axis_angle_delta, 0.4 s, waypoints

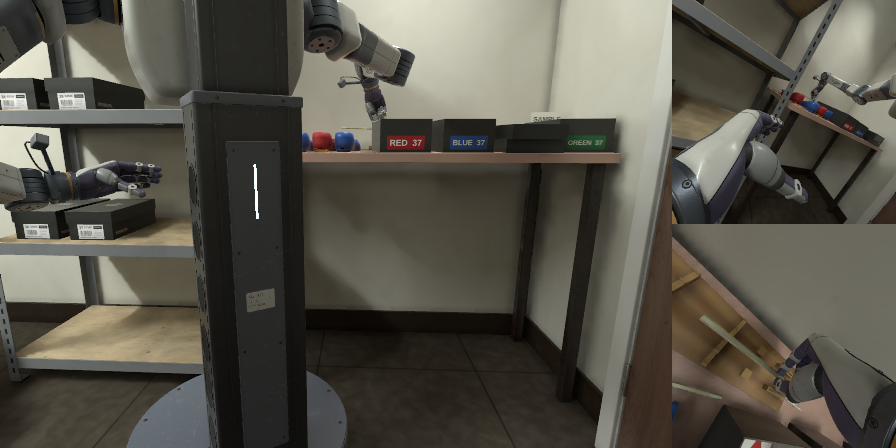R 520 -701 905, -37 -8 -93, 77 -58 -26, 0, tips 15 37 124, 16 54 125, 7 44 68, -10 40 60, -21 39 54. L 237 122 764, -30 -93 -23, -87 36 -34, 96, tips 15 12 123, 21 -106 124, 4 -106 125, -13 -107 122, -28 -104 102. Base. Camera -727 171 854, 85 -47 -21, -49 -87 0

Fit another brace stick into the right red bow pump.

right position: -4.2 9.2 0.0; rotation: 0.19 -0.26 0.95 28.5; thumb: 0.1 0.8 -0.3; index: 0.1 -0.8 -0.3; middle: 0.0 0.0 -0.4; ring: 0.0 0.1 -0.3; little: 0.0 0.1 -0.2
left position: 0.0 0.0 0.0
base: 0.0 0.0 0.0
